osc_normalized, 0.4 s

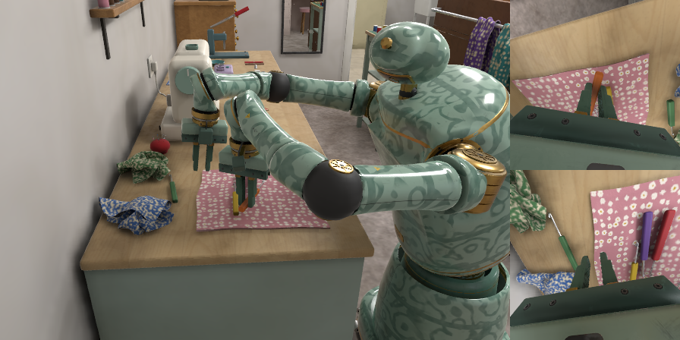R 694 -73 204, 12 2 -99, -98 -13 -13, 20. L 586 92 194, 0 1 -100, 90 -43 0, 13. Base. Camera 622 902 686, -6 -89 -46, -100 7 0

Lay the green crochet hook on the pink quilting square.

[0.280, 0.086, -0.055, -0.002, -0.046, 0.048, 0.64, -0.029, -0.210, -0.055, -0.005, -0.010, 0.415, 0.83, 0.000, 0.000, 0.000]
